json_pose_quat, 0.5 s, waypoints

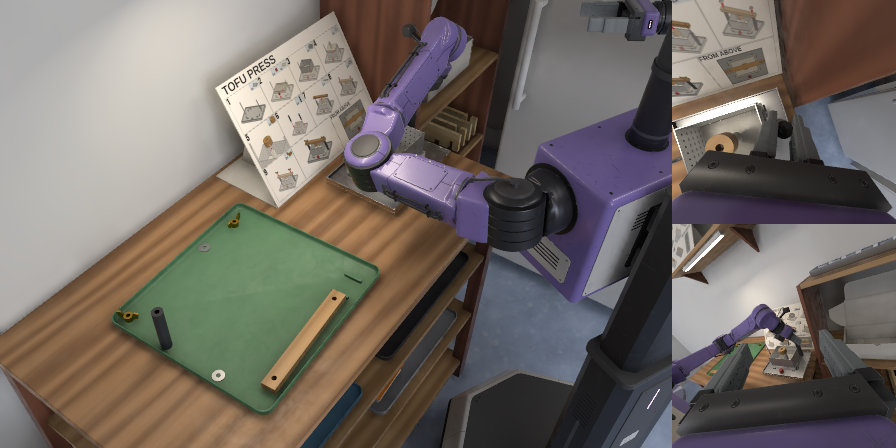R 404 -208 378, 60 80 -7, 78 -60 -18, 94. L 609 75 163, 46 -3 -89, -5 -100 0, 21. Base. Camera -496 879 1055, 63 -34 -70, -47 -88 0
{"right": {"position": [0.404, -0.208, 0.378], "rotation": [0.358, -0.680, -0.269, -0.580], "gripper": 0.094}, "left": {"position": [0.609, 0.075, 0.163], "rotation": [0.008, 0.971, -0.021, 0.238], "gripper": 0.021}, "base": [0.000, 0.000, 0.000]}

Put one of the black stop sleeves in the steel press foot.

{"right": {"position": [0.403, -0.208, 0.378]}, "left": {"position": [0.609, 0.076, 0.107], "rotation": [0.004, 0.970, -0.022, 0.241], "gripper": 0.000}, "base": [0.001, 0.000, 0.001]}
